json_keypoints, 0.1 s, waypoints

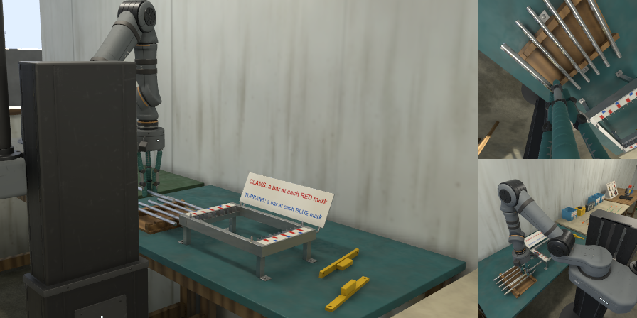R 215 -379 121, -1 -1 -100, 0 -100 1, 19. Base. Camera -1214 573 580, 72 -67 -20, -68 -73 2
{"arm": {"points": [215.5, -377.9, 241.3, 214.8, -359.7, 121.1, 214.9, -399.0, 121.5]}, "base": [0.0, 0.0, 0.000]}

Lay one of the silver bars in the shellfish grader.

{"arm": {"points": [119.9, -388.0, 249.0, 119.9, -373.3, 129.0, 119.9, -402.8, 129.0]}, "base": [0.2, 0.0, 0.000]}
